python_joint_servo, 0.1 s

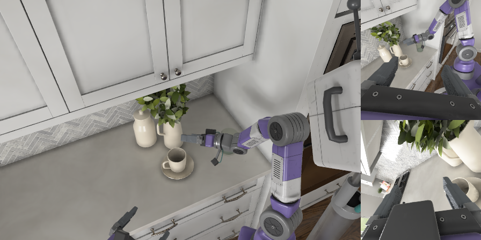R joints 23 6 -25 133 -58 -52 62, 447 -420 288, 97 -2 -23, -18 -70 -69, 94. L joints 9 8 11 84 47 95 71, 377 85 537, -13 -92 -36, -94 23 -25, 94. Torso joints 334. Camera 151 367 1304, 26 -63 -73, -94 -35 -4
right.servo_j([0.399, 0.105, -0.438, 2.313, -1.004, -0.903, 1.074])
right.gripper.move(0.094)
left.servo_j([0.162, 0.133, 0.184, 1.473, 0.820, 1.661, 1.240])
left.gripper.move(0.094)
torso.move(0.334)

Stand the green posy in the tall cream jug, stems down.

finish()
